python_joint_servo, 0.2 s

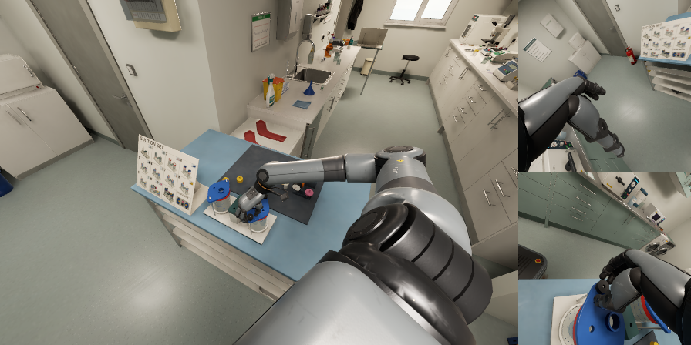R joints 22 75 -49 106 103 -45 -63, 456 -274 168, 1 0 -100, 21 98 0, 32, tips 17 23 123, 26 71 124, 6 71 125, -13 40 67. L joints -24 71 65 127 90 -97 16, 372 481 600, 0 0 -100, -100 0 0, 96, tips 17 13 122, 29 -106 123, 6 -107 125, -18 -107 121. Torso joints 927. Base. Head -38 45. Camera 115 -50 825, 56 -44 -71, -62 -79 0
right.servo_j([0.376, 1.302, -0.852, 1.853, 1.799, -0.777, -1.093])
right.gripper.move(0.032)
right.move_thumb(0.017, 0.023, 0.123)
right.move_index(0.026, 0.071, 0.124)
right.move_middle(0.006, 0.071, 0.125)
right.move_ring(-0.013, 0.040, 0.067)
left.servo_j([-0.424, 1.237, 1.140, 2.221, 1.569, -1.692, 0.275])
left.gripper.move(0.096)
left.move_thumb(0.017, 0.013, 0.122)
left.move_index(0.029, -0.106, 0.123)
left.move_middle(0.006, -0.107, 0.125)
left.move_ring(-0.018, -0.107, 0.121)
torso.move(0.927)
base.move(0.000, 0.000, 0.000)
head.move(-0.665, 0.785)

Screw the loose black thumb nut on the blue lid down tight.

right.servo_j([0.382, 1.299, -0.858, 1.852, 1.789, -0.782, -1.081])
right.gripper.move(0.031)
right.move_thumb(0.017, 0.024, 0.123)
right.move_index(0.026, 0.070, 0.124)
right.move_middle(0.006, 0.069, 0.125)
right.move_ring(-0.013, 0.040, 0.066)
left.servo_j([-0.424, 1.239, 1.139, 2.220, 1.569, -1.691, 0.276])
head.move(-0.663, 0.785)
